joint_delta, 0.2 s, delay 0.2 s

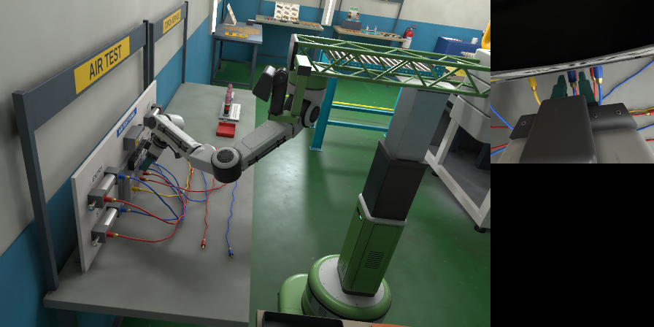R joints -51 67 83 94 -49 -78 -42, 914 8 147, 46 1 -89, 1 -100 0, 26. Torso joints 523. Base. Camera 545 1331 953, -2 -87 -49, -99 -4 12

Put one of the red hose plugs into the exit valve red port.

R483510483556511440424500 B500500500
